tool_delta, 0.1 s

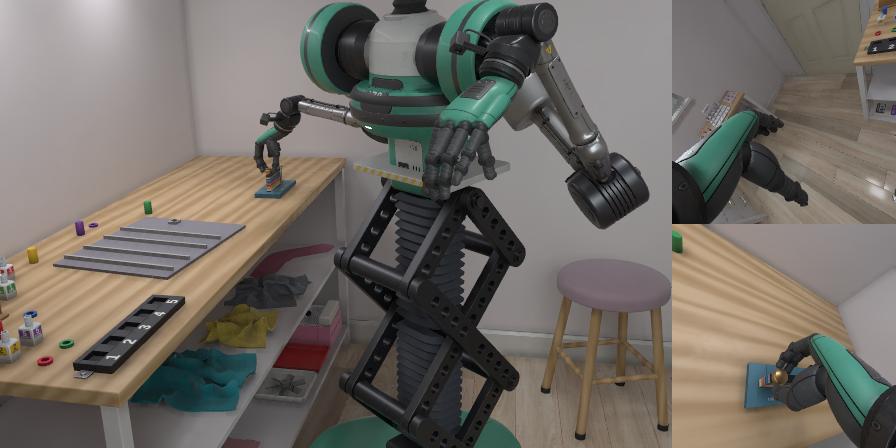R -218 491 2061, 1 100 1, -77 0 64, 23, tips 14 28 124, 24 67 125, 6 66 124, -10 41 57, -22 41 52. L 158 243 916, 0 100 0, 79 0 62, 96, tips 15 12 123, 21 -106 124, 4 -106 125, -13 -107 122, -28 -104 102. Base. Camera 576, -1 31 95, 100 4 0

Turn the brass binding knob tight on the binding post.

R500501498499500448501t500499500i500500500m500500500r500500501l500500501 L500499500 B500500500
